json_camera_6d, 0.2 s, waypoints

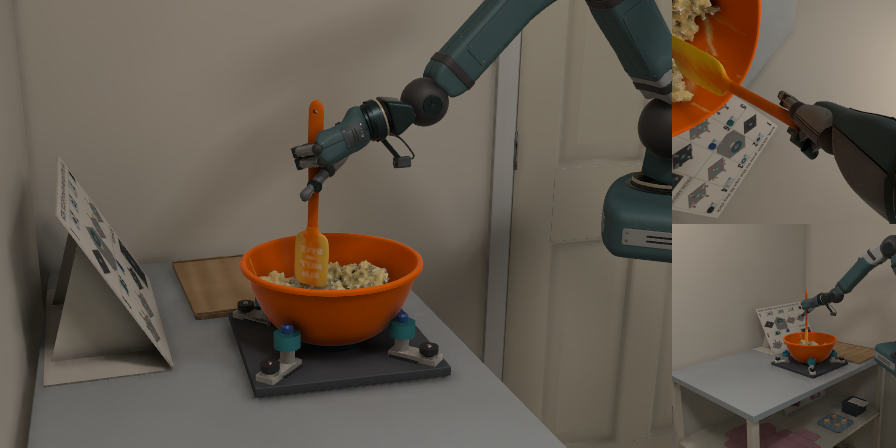R -80 -99 1382, -88 19 45, -37 35 -86, 0, tips 65 96 79, 23 47 57, 6 45 53. Base. Camera 606, 0 -96 -28
{"arm": {"position": [-0.080, -0.099, 1.382], "rotation": [0.315, 0.919, 0.236, -0.367, 0.347, -0.863], "gripper": 0.000, "thumb": [0.065, 0.096, 0.079], "index": [0.023, 0.047, 0.057], "middle": [0.006, 0.045, 0.053]}, "base": [0.000, 0.000, 0.000]}

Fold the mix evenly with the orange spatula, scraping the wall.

{"arm": {"position": [-0.097, -0.088, 1.339], "rotation": [0.331, 0.912, 0.242, -0.317, 0.349, -0.882], "gripper": 0.000, "thumb": [0.064, 0.096, 0.079], "index": [0.023, 0.049, 0.055], "middle": [0.005, 0.048, 0.052]}, "base": [0.000, 0.000, 0.001]}
